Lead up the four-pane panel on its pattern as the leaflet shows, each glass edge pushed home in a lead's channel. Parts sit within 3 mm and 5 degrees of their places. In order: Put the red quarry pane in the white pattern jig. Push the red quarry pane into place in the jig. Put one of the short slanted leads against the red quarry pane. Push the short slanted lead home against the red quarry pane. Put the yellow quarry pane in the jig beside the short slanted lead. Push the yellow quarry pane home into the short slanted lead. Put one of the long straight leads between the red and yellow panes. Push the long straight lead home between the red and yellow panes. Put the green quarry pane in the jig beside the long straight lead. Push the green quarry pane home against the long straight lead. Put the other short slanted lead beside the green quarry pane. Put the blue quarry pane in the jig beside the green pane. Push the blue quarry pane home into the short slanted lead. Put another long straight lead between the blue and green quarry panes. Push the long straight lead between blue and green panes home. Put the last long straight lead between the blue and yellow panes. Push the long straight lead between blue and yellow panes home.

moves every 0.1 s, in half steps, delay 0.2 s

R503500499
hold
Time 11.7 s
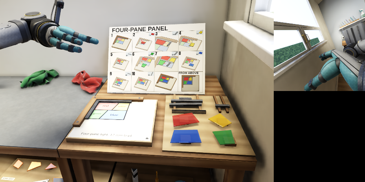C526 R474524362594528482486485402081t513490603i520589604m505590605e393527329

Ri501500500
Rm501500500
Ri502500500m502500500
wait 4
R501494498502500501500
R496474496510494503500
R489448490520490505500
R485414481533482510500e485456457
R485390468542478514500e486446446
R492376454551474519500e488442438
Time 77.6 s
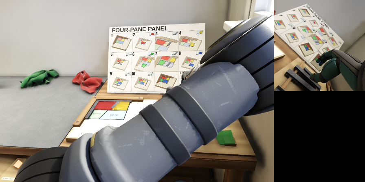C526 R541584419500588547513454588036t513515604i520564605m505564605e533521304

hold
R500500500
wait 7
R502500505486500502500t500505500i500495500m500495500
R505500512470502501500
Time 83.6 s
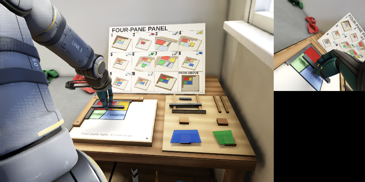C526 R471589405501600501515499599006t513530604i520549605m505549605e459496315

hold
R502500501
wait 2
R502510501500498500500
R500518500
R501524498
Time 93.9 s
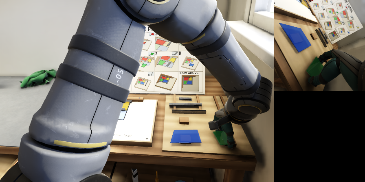C526 R559597367514599500495500600054t513505604i520571605m505572606e503499316

Rt501507500
Ri500497500m500497500
hold
Rt500506500
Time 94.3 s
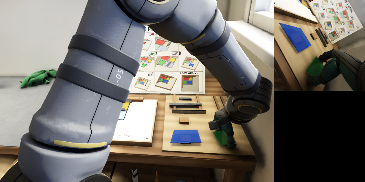C526 R559597367514599500495500600053t513506604i520571605m505572605e503499316

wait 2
R500494500
R499488502
R495478502498500490500
R487470505498500481500
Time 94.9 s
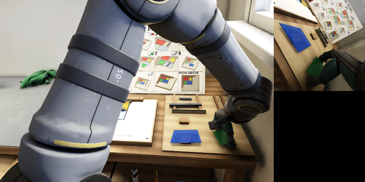C526 R559597367514599500495500600053t513506604i520571605m505572605e503499316

R465456512504500482500
R443444521512502493500
R416442530522502515500
R400448535526502533500
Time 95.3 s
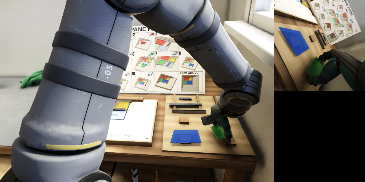C526 R556591368522598501495500600053t513506604i520571605m505572605e499496313

R387458540524502537500
R380468544518504531500
R375476545510506521500
R374482547504508515500
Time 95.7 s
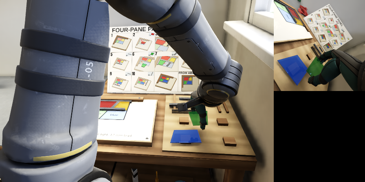C526 R539583374507599514498486599053t513506604i520571605m505572605e492491306

R372486546501508512500
R372490546500506509500
R372496546500506509500
R372498546498506508500
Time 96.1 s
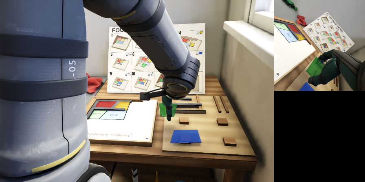C526 R518580381499599517503483599053t513506604i520571605m505572605e486488300

R371502548498508508500
R371506548497508505500
R371510548493508501500
R373516549487508494500
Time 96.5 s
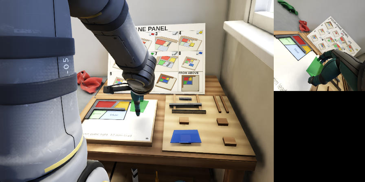C526 R496580389496599516508484598053t513506604i520571605m505572605e482487298

R379520547482508487500
R386526542478508480500
R402530536479506479500
R421534528482504478500
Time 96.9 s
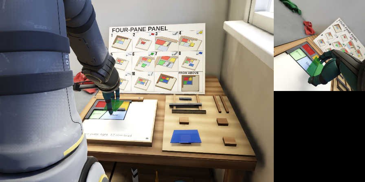C526 R476583396501600509512491599053t513506604i520571605m505572605e478489304

R446534520487502485500
R467532513492502489500
R486522506
hold
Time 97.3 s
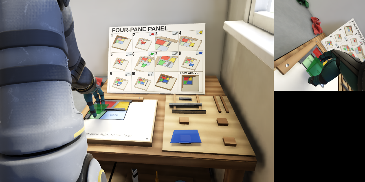C526 R463588400512599499514499599053t513506604i520571605m505572605e474493314

R502504501
hold
hold
hold
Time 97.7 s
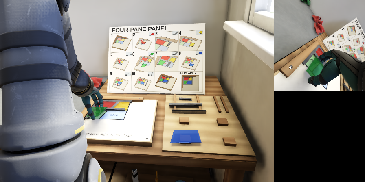C526 R462590400514599498515500599053t513506604i520571605m505572605e473494317

hold
R499508502500498500500e489502504
R499518502500494500500
R499522502
R502520501
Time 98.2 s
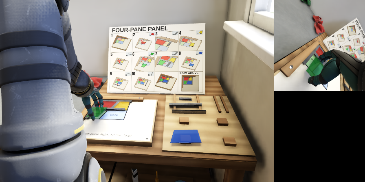C526 R462591400514599498514500599053t513506604i520571605m505572605e472494317

hold
hold
hold
hold
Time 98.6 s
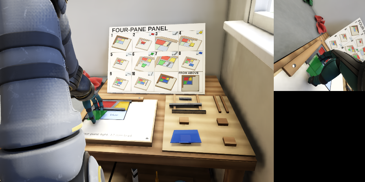C526 R462594401514599498512500599053t513506604i520571605m505572605e471495319

Rt500503500i500499500m500499500
Rt500499500i500499500m500499500
Ri500501500m500501500
Rt500498500i500502500m500502500
Rt500498500i500503500m500503500
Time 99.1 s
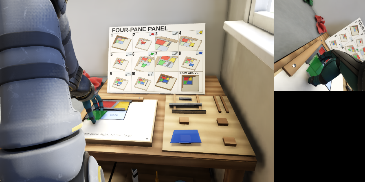C526 R462594400514599498512500599054t513505604i520571605m505572605e471495319

Rt500497500i500503500m500503500
Rt500496500i500506500m500505500
hold
Ri500503500
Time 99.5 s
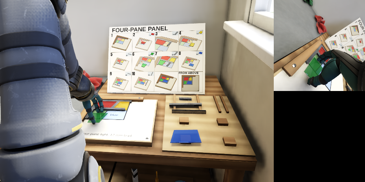C526 R462594400514599498512500599059t513503604i520574605m505575605e471495319

hold
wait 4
R503492499502504501500
R504480497502510501500
R505476494504522502500
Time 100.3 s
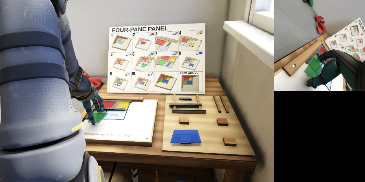C526 R462594400514599498512500599066t513500604i520579605m505579605e471495319

R507480490504536504500
R510486489506544505500
R510492489505542507500
R508496493504534504500
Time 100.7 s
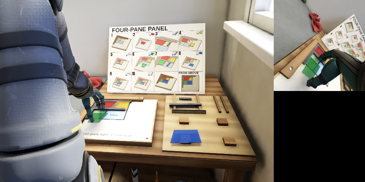C526 R462591399512599499525498597066t513500604i520579605m505579605e470494317

R504498496
hold
hold
hold
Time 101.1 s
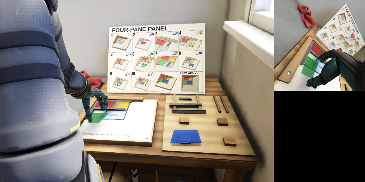C526 R463590398509600499542497591066t513500604i520579605m505579605e469494316

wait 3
R504500497501514503500t500506500i500495500m500494500
R506498492503528504500t500511500i500489500m500489500
R508498488504544506500t500512500i500488500m500488500
R510498485505552509500t500511500i500488500m500488500
